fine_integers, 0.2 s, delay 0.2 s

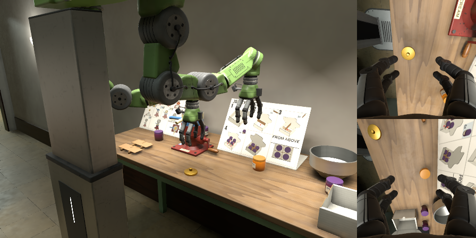R 526 -269 1031, 0 0 -100, 99 -11 0, 90, tips 19 -53 147, 18 53 147, -18 53 147, -18 -53 147. L 382 -70 932, 0 1 -100, 100 4 0, 79, tips 18 48 147, 18 -47 147, -18 -48 147, -18 47 146. Base. Camera -495 -734 1344, 73 62 -27, 64 -77 -3
52574,-26933,103093,-23404,-20911,-55,8962,1880,-5292,14658,1842,5270,14682,-1842,5268,14658,-1842,-5258,14670,38176,-6984,93214,-21770,-22551,-77,7907,1845,4763,14680,1842,-4745,14663,-1842,-4754,14686,-1842,4708,14646,0,0,0

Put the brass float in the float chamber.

52599,-26923,103083,-23405,-20911,-57,9048,1877,-5309,14656,1842,5381,14665,-1842,5303,14655,-1842,-5294,14667,34953,-9877,87018,-22116,-22317,60,7932,1845,4797,14683,1842,-4778,14663,-1842,-4788,14686,-1842,4806,14643,-3,10,-1
